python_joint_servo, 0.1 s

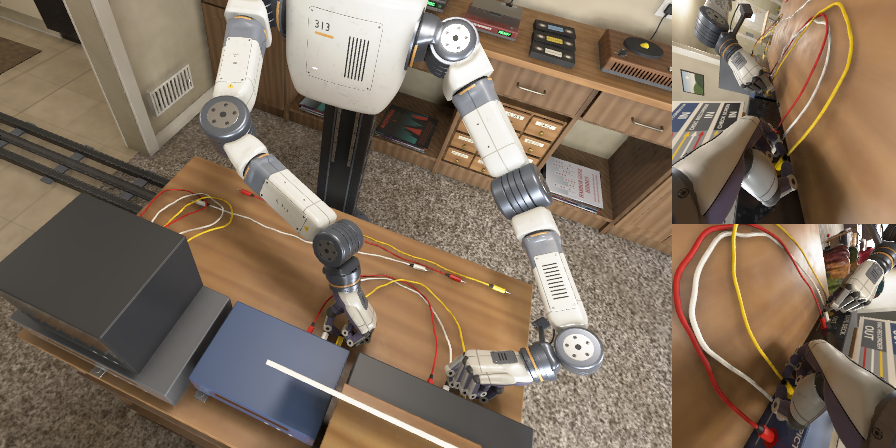R joints 71 -10 -90 55 53 -49 -26, 625 186 825, 51 -24 -83, 7 97 -23, 5, tips 18 32 107, 19 60 107, 6 45 62, -10 43 56, -22 42 51. L joints 49 43 -29 38 104 -81 -131, 647 438 826, 52 -16 -84, 8 99 -14, 6, tips 19 -31 107, 18 -59 108, 6 -45 63, -10 -43 56, -22 -42 51. Torso joints 681. Camera 916 187 1572, -60 -10 -79, -30 95 10
right.servo_j([1.231, -0.168, -1.570, 0.954, 0.927, -0.857, -0.449])
right.gripper.move(0.005)
right.move_thumb(0.018, 0.032, 0.107)
right.move_index(0.019, 0.060, 0.107)
right.move_middle(0.006, 0.045, 0.062)
right.move_ring(-0.010, 0.043, 0.056)
right.move_little(-0.022, 0.042, 0.051)
left.servo_j([0.859, 0.759, -0.501, 0.656, 1.816, -1.409, -2.287])
left.gripper.move(0.006)
left.move_thumb(0.019, -0.031, 0.107)
left.move_index(0.018, -0.059, 0.108)
left.move_middle(0.006, -0.045, 0.063)
left.move_ring(-0.010, -0.043, 0.056)
left.move_little(-0.022, -0.042, 0.051)
torso.move(0.681)

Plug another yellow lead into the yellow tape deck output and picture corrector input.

right.servo_j([1.226, -0.163, -1.575, 0.982, 0.908, -0.865, -0.421])
right.move_thumb(0.018, 0.032, 0.106)
right.move_middle(0.006, 0.044, 0.067)
right.move_ring(-0.010, 0.042, 0.059)
right.move_little(-0.022, 0.041, 0.053)
left.servo_j([0.816, 0.779, -0.487, 0.714, 1.828, -1.396, -2.269])
left.gripper.move(0.005)
left.move_thumb(0.019, -0.032, 0.107)
left.move_index(0.018, -0.060, 0.108)
left.move_middle(0.006, -0.045, 0.064)
left.move_little(-0.021, -0.042, 0.051)
